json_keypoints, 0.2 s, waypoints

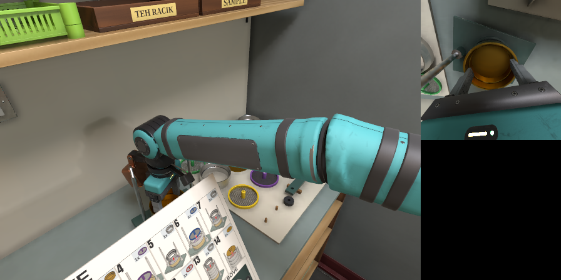R 725 274 878, 0 0 -100, -59 81 0, 82. Base. Camera 252 413 1407, 71 -43 -56, -54 -84 -3
{"arm": {"points": [724.2, 274.3, 998.3, 754.7, 233.2, 878.4, 694.7, 315.3, 878.1]}, "base": [0.0, 0.0, 0.000]}

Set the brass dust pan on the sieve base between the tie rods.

{"arm": {"points": [723.8, 273.6, 990.3, 757.2, 228.4, 870.5, 691.3, 318.6, 870.1]}}
